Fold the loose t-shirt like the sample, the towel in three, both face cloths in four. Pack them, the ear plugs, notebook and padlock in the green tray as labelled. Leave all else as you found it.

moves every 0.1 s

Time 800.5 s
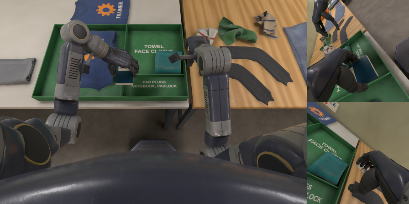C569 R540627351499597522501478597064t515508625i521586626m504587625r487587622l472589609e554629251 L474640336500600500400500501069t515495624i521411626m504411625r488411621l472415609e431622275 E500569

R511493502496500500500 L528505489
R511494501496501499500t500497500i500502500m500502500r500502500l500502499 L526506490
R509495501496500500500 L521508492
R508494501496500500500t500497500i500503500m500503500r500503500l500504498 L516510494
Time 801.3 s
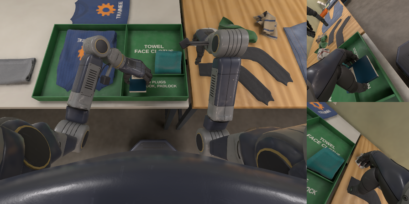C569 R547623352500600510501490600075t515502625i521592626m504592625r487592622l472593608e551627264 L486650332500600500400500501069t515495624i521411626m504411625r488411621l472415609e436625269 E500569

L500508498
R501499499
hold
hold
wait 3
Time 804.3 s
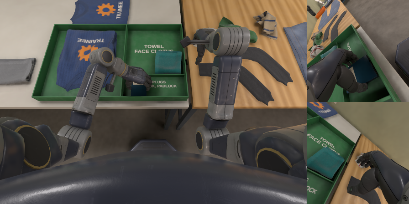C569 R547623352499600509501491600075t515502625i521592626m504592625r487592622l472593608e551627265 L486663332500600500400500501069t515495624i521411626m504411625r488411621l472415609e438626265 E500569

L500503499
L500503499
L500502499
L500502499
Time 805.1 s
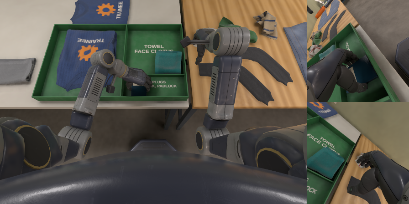C569 R547623352499600509501491600075t515502625i521592626m504592625r487592622l472593608e551627265 L486666332500600500400500501069t515495624i521411626m504411625r488411621l472415609e438626264 E500569

L500504499
L500499499t500477498i499512500m501507500r500504500
hold
hold
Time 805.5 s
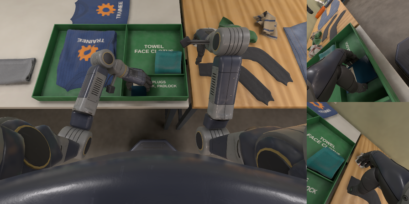C569 R547623352499600509501491600075t515502625i521592626m504592625r487592622l472593608e551627265 L486666332500600500400500501069t515495624i521411625m504411625r488411621l472415609e438626264 E500569

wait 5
Lt500483499i500509500m500506500r500503500
Lt500494500i500503500m500502500r500501500
Lt500501500i500499500m500499500r500499500l500499500
Lt500502500i500498500m500498500r500498500l500497500
Lt500503500i500497500m500496500r500496500l500496500
Lt500503500i500497500r500496500l501499500
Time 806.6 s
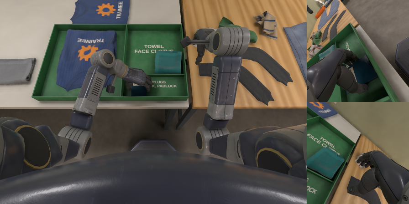C569 R547623352499600509501491600075t515502625i521592626m504592625r487592622l472593608e551627265 L486666332500600500400500501075t515498624i521408625m504408626r487408621l472411609e438626264 E500569

Lt500503500l500498499
Lt500501500l500495498
Lt500504500i500496500m500496500r500496500l500493497
Ll500493497
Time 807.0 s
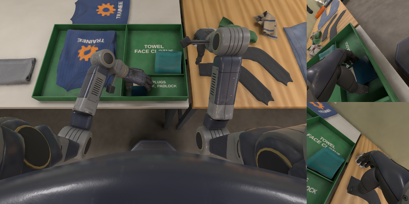C569 R547623352499600509501491600075t515502625i521592626m504592625r487592622l472593608e551627265 L486666332500600500400500501083t515502624i521404626m504405626r487404621l473409609e438626264 E500569

Ll499493497
hold
Ll499494497
hold
hold
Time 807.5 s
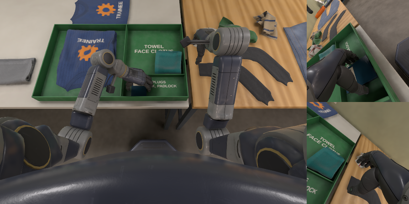C569 R547623352499600509501491600075t515502625i521592626m504592625r487592622l472593608e551627265 L486666332500600500400500501086t515504624i521403625m504403626r487403621l473406607e438626264 E500569

R500499499t500499500 L500493500500499499500
Rt500498500i500502500m500502500r501502500l500502499 L500485500t500499500l499497499
R499499499 L500476499
R498499499r500502500 L499470499t500497500i500503500m500503500r500502500l499499500
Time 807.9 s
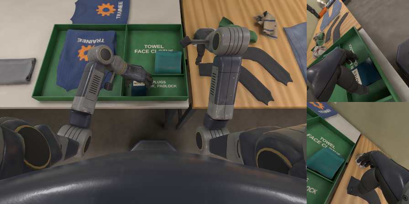C569 R547623352499600509501491600079t515500625i521593626m503594625r488594622l473593608e551627265 L486658332501600500400501500085t515503624i521403625m504403626r487403621l472403606e438626265 E500569

R497500500499500499500t500499500 L497468499t500494501m500501500
R496501501498500499500i500501500m501501500l500503499 L496469499500499500500t500497500m500503500r500503500
R495502501498500500500 L494475499500494499500t500496500i500501500m500501500
R493502501t500499500i500502500m500501500r500501500l499503499 L491481500500488499500t500492501i500504501m500502500r500502500l500501500
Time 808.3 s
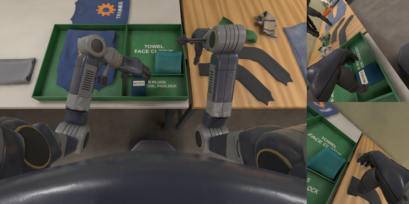C569 R545624353500600506501494600080t515499625i521594626m504594625r487595622l473595607e551626266 L484646332501600500400501494077t515498625i521406626m504406626r487406621l472405607e437625268 E500569

R491502501499500500500m500501500 L489485501500484498500t500498500i500501500m500501500
R490502501499500500500t500499500m500501500r500501500l500501499 L487486501501483498500t500502500i500501500m500502500r500502500l500501501
R489503502498500500500m500501500 L485488502501483499500t500499500m500501500
R488504502t500499500m500501500r500501500l500502499 L483489503500483499500t500502500i500501500m500502500l500501501
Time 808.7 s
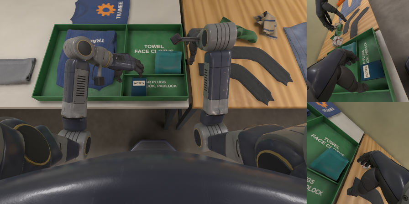C569 R540625354500600504501496600083t515498625i521596626m504595625r487596622l473594607e550626268 L477640334504600502405504468073t515496625i521408626m504407626r487408621l472406607e438627263 E500569

R487504502499500500500 L482489504500483498500t500497500m500501500
R487504502499500500500i500501500m500501500r500501500 L482490504501483498500t500501500i500502500m500502500r500502500l500502501
R487504502499500500500m500501500r500501500 L482492504501484499500t500496500
R486504501498500500500t500499500m500501500r500501500 L483493504501484499500t500501500m500502500
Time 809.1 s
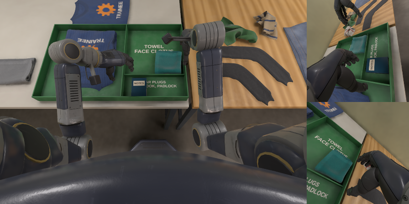C569 R534627355500600502501498600085t515497625i521597626m504596625r487597622l473596607e549625269 L469636336506600504417507445070t515494625i521410626m504409626r487409621l472408608e440628259 E500569

R485505502m500501500 L484493504501483498500t500496500i500501500
R486505502499500500500i500501500m500501500r500501500l500503499 L484493503501483498500t500501500i500502500m500502500r500502500l500501500
R486505502499500500500m500501500 L486494502501483499500t500496500
R486505502498500500500t500499500m500501500r500502500 L487495503502483499500t500501500m500502500l500502501
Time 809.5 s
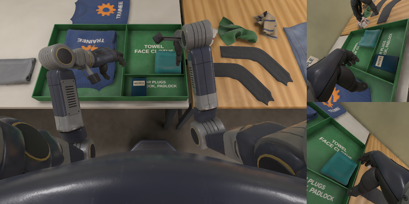C569 R528630356500600500501500600087t515496625i521598626m504597625r487598622l472598605e547625271 L463633338507600507434510425066t515492625i521412626m504411626r487411621l472409608e443628255 E500569

R486505502m500501500 L488496503502484499500t500496500i500502500
R486506501499500500500i500501500m500501500l500501500 L488496502502484500500t500501500m500502500r500502500
R486506501499500500500m500501500 L488495502502483500500t500497500i500502500
R485506502498500501500t500499500i500501500m500502500r500501500l500501500 L489495503502483499500t500501500m500502500r500502500l500502500
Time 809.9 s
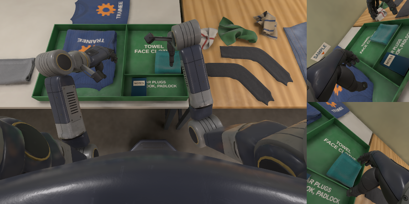C569 R522632357500600497501503600089t515495625i521599626m504598626r487599622l473598606e546624272 L457632340506599512456513411063t515491625i521414626m504413626r488413621l472411609e446629250 E500569

R484507502m500501500 L490496503502484499500t500497500i500502500
R484507502499500500500t500499500i500501500m500501500 L490497503502484500500t500500499m500502500r500502500
R484507502499500500500 L490498503502483500500t500496500i500502500
R484507502498500500500t501499500m500501500r500501500l500501500 L491498502502484499500t500501500i500501500l500501500
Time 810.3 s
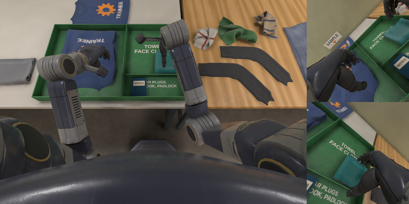C569 R514636359500600494501506600091t514494624i521600626m504600626r487600622l472600605e544623274 L452631342504599516480516403059t515489625i521416626m504415626r488415621l472412609e449629247 E500569

R488506502 L493498502502487499500
R491505501 L495499501501491500500
L498499500501495500500
R499500499
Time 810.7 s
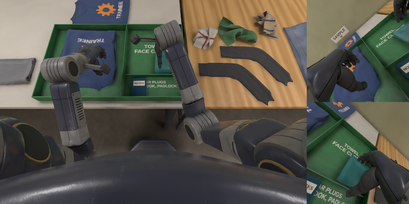C569 R511638359500600494501506600092t515493624i521600626m504600626r487601622l472599605e542622275 L450630343502598518491518402060t515491625i521416626m504415626r488415621l472413609e450629245 E500569

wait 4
L500500499
hold
hold
hold
B500501500
B500504500
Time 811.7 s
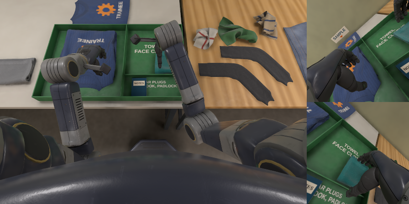C569 R511638359500600494501506600092t515493624i521600626m504600626r487601622l472599605e542622275 L450631343502598518491518402060t515491625i521416626m504415626r488415621l472413609e450629245 E500569

B499508500
B499512500
L499500498 B498516500
B498520500
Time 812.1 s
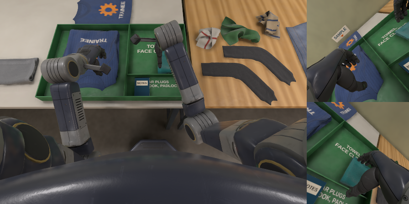C569 R511638359500600494501506600092t515493624i521600626m504600626r487601622l472599605e542622275 L450631343502598518491518402060t515491625i521416626m504415626r488415621l472413609e449629245 E500569

B498524500
B498527500
B497531500
B496535500
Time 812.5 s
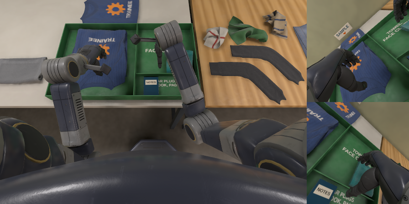C569 R511638359500600494501506600092t515493624i521600626m504600626r487601622l472599605e542622275 L450631342502598518491518402060t515491625i521416626m504415626r488415621l472413609e450629245 E500569

B496538500
B496542500
B496545500
B495548500
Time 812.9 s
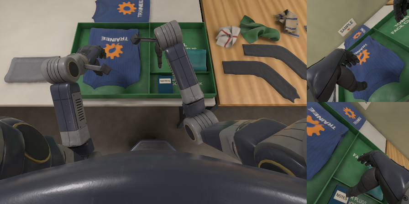C569 R511638359500600494501506600092t515493624i521600626m504600626r487601622l472599605e542622275 L450631343502598518491518402060t515491625i521416626m504415626r488415621l472413609e450629245 E500569

B495551500
B495554500
B495556501
B495558501
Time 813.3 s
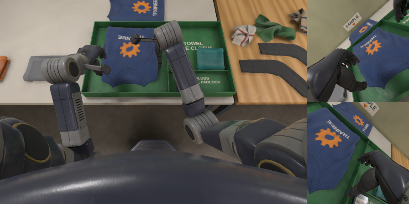C569 R511638359500600494501506600092t515493624i521600626m504600626r487601622l472599605e542622275 L450631343502598518491518402060t515491625i521416626m504415626r488415621l472413609e450629245 E500569

B494561500
B494563500
B494565500
B494566500
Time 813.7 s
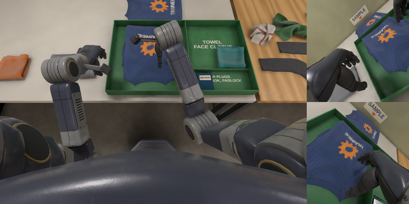C569 R511638359500600494501506600092t515493624i521600626m504600626r487601622l472599605e542622275 L450631343502598518491518402060t515491625i521416626m504415626r488415621l472413609e450629245 E500569

B493567500
B493569500
B493570500
B493570500
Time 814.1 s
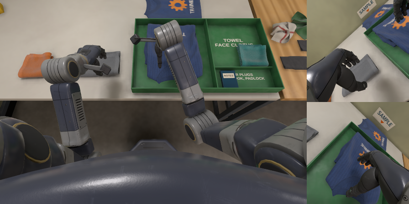C569 R511638359500600494501506600092t515493624i521600626m504600626r487601622l472599605e542622275 L450631343502598518491518402060t515491625i521416626m504415626r488415621l472413609e450629245 E500569

B493570500
B494571500
B494571500
B493571501
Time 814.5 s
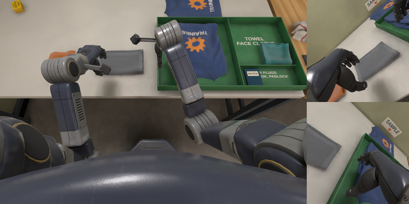C569 R511638359500600494501506600092t515493624i521600626m504600626r487601622l472599605e542622275 L451631343502598518491518402060t515491625i521416626m504415626r488415621l472413609e450629245 E500569

B493570501
B493569500
B494568500
B494567500
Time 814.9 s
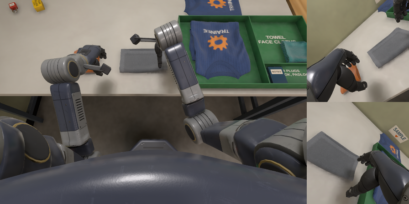C569 R511638359500600494501506600092t515493624i521600626m504600626r487601622l472599605e542622276 L451631343502598518491518402060t515491625i521416626m504415626r488415621l472413609e450629245 E500569

B494566500
B494564500
B494562500
B494560500
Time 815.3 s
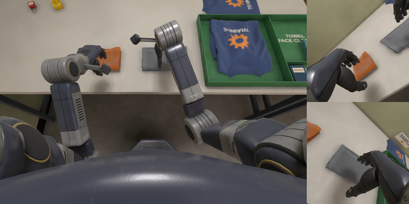C569 R511638359500600494501506600092t515493624i521600626m504600626r487601622l472599605e543622275 L451631343502598518491518402060t515491625i521416626m504415626r488415621l472413609e450629245 E500569

B494558500
B495555500
B495553500
B495550500
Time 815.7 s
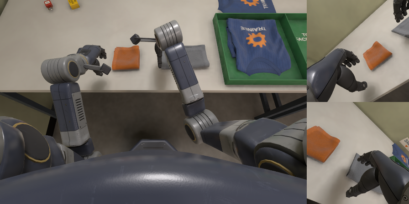C569 R511638359500600494501506600092t515493624i521600626m504600626r487601622l472599605e543622275 L451631343502598518491518402060t515491625i521416626m504415626r488415621l472413609e450629245 E500569

B495547500
B496544500
B496541500
B497537500
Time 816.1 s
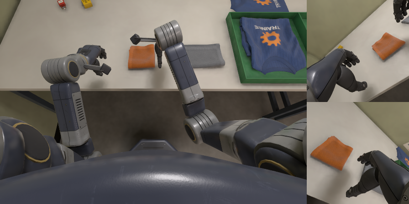C569 R511638359500600494501506600092t515493624i521600626m504600626r487601622l472599605e543622276 L451631343502598518491518402060t515491625i521416626m504415626r488415621l472413609e450629245 E500569

B497533500
B497530501
B497526501
B498522500
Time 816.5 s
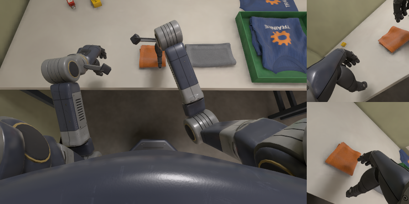C569 R511638359500600494501506600092t515493624i521600626m504600626r487601622l472599605e543622275 L451631343502598518491518402060t515491625i521416626m504415626r488415621l472413609e450629245 E500569

B498518500
B499515500
B499511500
B499507500
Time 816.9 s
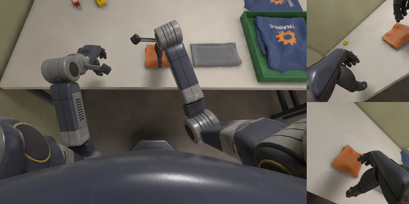C569 R511638359500600494501506600092t515493624i521600626m504600626r487601622l472599605e543622275 L451631343502598518491518402060t515491625i521416626m504415626r488415621l472413609e450629245 E500569

hold
hold
hold
hold
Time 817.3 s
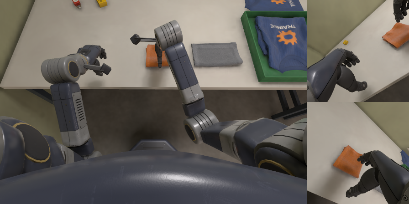C569 R511638359500600494501506600092t515493624i521600626m504600626r487601622l472599605e542622275 L451631343502598518491518402060t515491625i521416626m504415626r488415621l472413609e450629245 E500569

hold
hold
R500504499
R501510499
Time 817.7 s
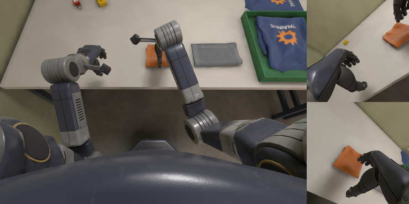C569 R511638360500600494501506600092t515493624i521600626m504600626r487601622l472599605e543623275 L451631343502598518491518402060t515491625i521416626m504415626r488415621l472413609e450629245 E500569

R501516500499499500500
R501520500
R501522500499499500500
R501521500498499500500
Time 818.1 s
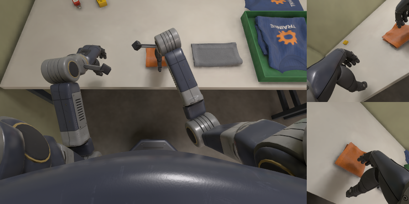C569 R511647360500600492500508600092t515493624i521600626m504600626r487601622l472599605e544624273 L451631343502598518491518402060t515491625i521416626m504415626r488415621l472413609e450629245 E500569

R501521500
R500521500499500500500
R500517500
R500511500500499500500
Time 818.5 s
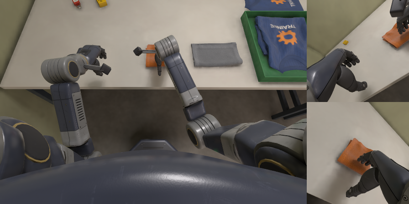C569 R511656360500599490499510599092t515493624i521600626m504600626r487601622l472599605e544624272 L451631343502598518491518402060t515491625i521416626m504415626r488415621l472413609e450629245 E500569

R500505499
R500501499
hold
hold
R501500499
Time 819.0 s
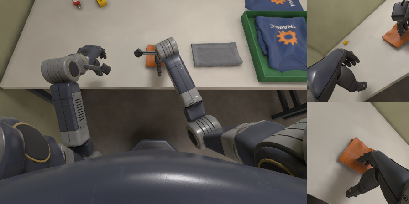C569 R511657360501599490498510599092t515493624i521600626m504600626r487601622l472599605e545624271 L451631343502598518491518402060t515491625i521416626m504415626r488415621l472413609e450629245 E500569

R501501499
R501502499
R500503499
R500503499
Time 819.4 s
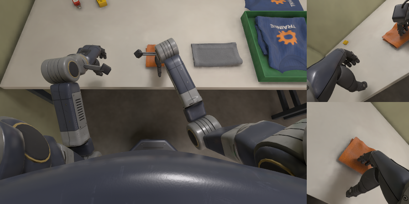C569 R511659360501599490498510599092t515493624i521600626m504600626r487601622l472599605e545624271 L451631343502598518491518402060t515491625i521416626m504415626r488415621l472413609e450629245 E500569

R501503499
R501502499
R501502499
R500502499
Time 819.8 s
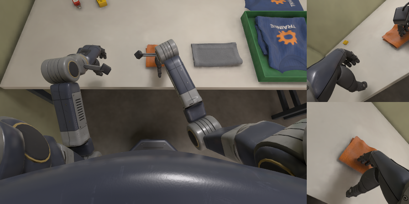C569 R511660360501599490498510599092t515493624i521600626m504600626r487601622l472599605e545625271 L451631343502598518491518402060t515491625i521416626m504415626r488415621l472413609e450629245 E500569

R500503499
R500503499
R501502499
R501502499
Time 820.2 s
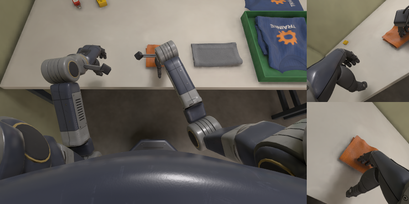C569 R511661360501599490498510599092t515493624i521600626m504600626r487601622l472599605e545625270 L451631343502598518491518402060t515491625i521416626m504415626r488415621l472413609e450629245 E500569

R501503499
R501503499
R500503499
R500503499
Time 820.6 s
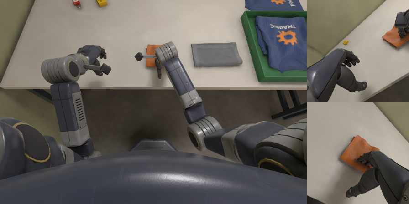C569 R511663360501600490498510599092t515493624i521600626m504600625r487601622l472599605e545625270 L451631343502598518491518402060t515491625i521416626m504415626r488415621l472413609e450629245 E500569

R501503499499500501500
R501503499
R501504500i499500499
R500499499500500500500r501500499
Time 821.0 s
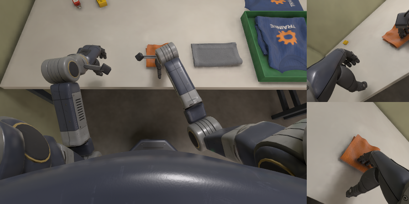C569 R511663361500600490498510600092t515493624i521600625m504600625r487600622l472599605e545625270 L451631343502598518491518402060t515491625i521416626m504415626r488415621l472413609e450629245 E500569

Ri500501499m500501500
Ri500501500
R501501499
hold
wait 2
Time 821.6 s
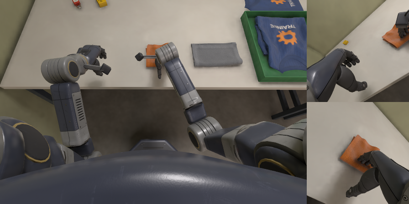C569 R511663361500600490498510600093t515493624i521601625m504600625r488601621l472599605e545625270 L451631343502598518491518402060t515491625i521416626m504415626r488415621l472413609e450629245 E500569

R500501496499501500500
R500502493
R501502489
R501502486i500499501
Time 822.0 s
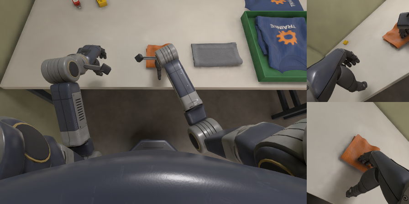C569 R511663358500600490499510600094t515493624i521602625m504602625r488601621l472599605e546626268 L451631343502598518491518402060t515491625i521416626m504415626r488415621l472413609e450629245 E500569

R500502485i500498501r499500501
R500501486
R500501486i500497501m500498500
R500501486
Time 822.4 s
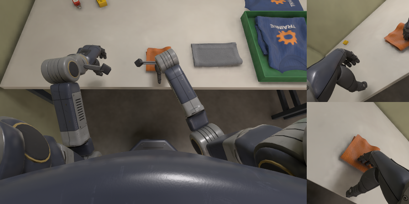C569 R511663353499600490499510600094t515493624i521601625m504602625r487601622l472599605e548627264 L451631343502598518491518402060t515491625i521416626m504415626r488415621l472413609e450629245 E500569

R501502485i500497500r500499500
R501501485500501500500
R500501485
R500501486m500499501r501500500
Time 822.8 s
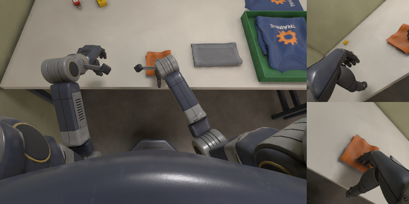C569 R511663347499600491500509600092t515493624i521600625m504601625r487601622l472599605e550628259 L451631343502598518491518402060t515491625i521416626m504415626r488415621l472413609e450629245 E500569

R500501486
R500501486
R500501486
R500501485m501499500
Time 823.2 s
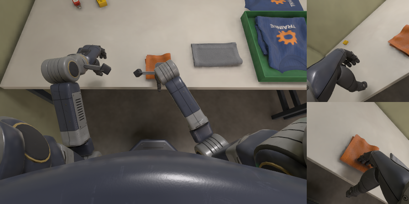C569 R510663342499600491500509600092t515493624i521600625m504600626r488601622l472599605e551628255 L451631343502598518491518402060t515491625i521416626m504415626r488415621l472413609e450629245 E500569

R500501485
R500501486499501499500r499500500
R501502486m500499500
R501501486i500499501
